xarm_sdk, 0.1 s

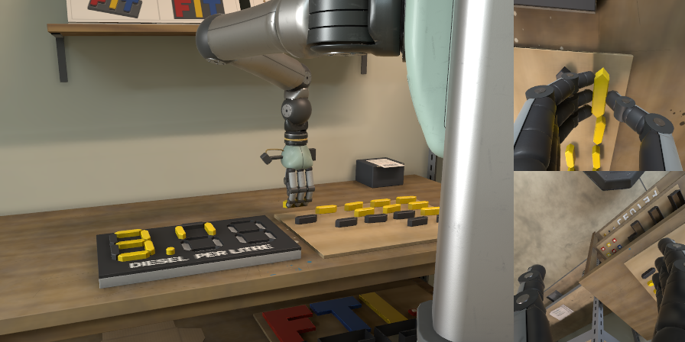R 397 -145 277, 0 0 -100, 0 100 0, 126, tips 0 -75 145, 23 74 147, 0 74 147, -23 74 147. L 534 410 59, 0 1 -100, 82 57 0, 12, tips 0 16 144, 23 -13 146, 0 -14 146, -23 -14 146. Base. Camera -683 144 425, 93 28 -23, 29 -96 -1
right.set_servo_cartesian([397.1, -144.5, 276.5, -179.9, -0.2, 180.0])
right.set_gripper_position(850)
right.move_thumb(0.0, -75.3, 145.1)
right.move_index(23.0, 73.6, 146.7)
right.move_middle(0.0, 73.6, 146.7)
right.move_ring(-23.0, 73.6, 146.7)
left.set_servo_cartesian([533.5, 409.6, 58.5, 179.9, -0.4, 125.0])
left.set_gripper_position(80)
left.move_thumb(0.0, 15.6, 143.9)
left.move_index(23.0, -13.5, 146.4)
left.move_middle(0.0, -13.9, 146.2)
left.move_ring(-23.0, -14.0, 146.0)
base.move(0.0, 0.0, 0.0)

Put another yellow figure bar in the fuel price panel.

right.set_servo_cartesian([396.6, -144.5, 276.7, -179.9, -0.1, 180.0])
left.set_servo_cartesian([497.5, 432.2, 71.5, 180.0, -0.4, 125.0])
left.set_gripper_position(0)
left.move_thumb(0.0, 9.3, 141.8)
left.move_index(23.0, -10.0, 145.4)
left.move_middle(0.0, -9.3, 144.5)
left.move_ring(-23.0, -9.5, 144.3)
base.move(0.1, 0.0, 0.0)
